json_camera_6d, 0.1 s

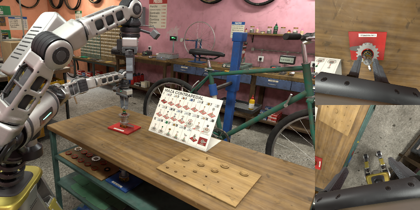R -93 -112 878, -3 95 31, 4 31 -95, 110. L -212 12 1609, -3 95 30, -70 -24 68, 30. Base. Camera 661, 3 -95 -31
{"right": {"position": [-0.093, -0.112, 0.878], "rotation": [0.999, 0.016, 0.051, 0.044, 0.307, -0.951], "gripper": 0.110}, "left": {"position": [-0.212, 0.012, 1.609], "rotation": [-0.717, 0.189, -0.671, -0.696, -0.240, 0.677], "gripper": 0.030}, "base": [0.000, 0.000, 0.000]}

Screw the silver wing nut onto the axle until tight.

{"right": {"position": [-0.093, -0.112, 0.878], "rotation": [0.999, 0.016, 0.051, 0.044, 0.307, -0.951], "gripper": 0.110}, "left": {"position": [-0.212, 0.002, 1.606], "rotation": [-0.717, 0.189, -0.671, -0.696, -0.240, 0.676], "gripper": 0.030}, "base": [0.000, 0.000, 0.000]}
